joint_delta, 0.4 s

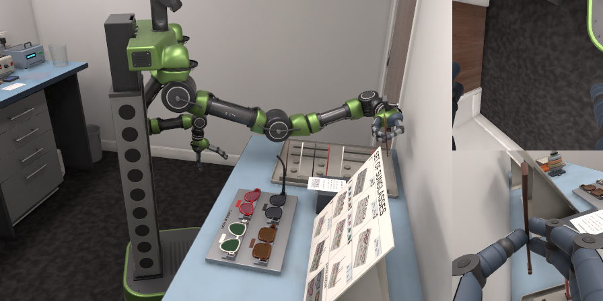R joints 7 63 46 96 75 -6, 716 -529 1099, -48 -86 -16, -84 51 -18, 0, tips 0 -9 145, 12 8 147, -12 7 147. L joints -3 -47 143 0 -104 -12, 234 193 670, 51 -16 -84, -82 20 -53, 126, tips 0 75 145, 12 -74 147, -12 -74 147. Torso joints 441. Base. Camera 52 -1649 1652, 12 89 -44, 99 -14 -2

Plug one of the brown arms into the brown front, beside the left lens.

R581589518497517537500t500508496i500492497m500493497 B500500500
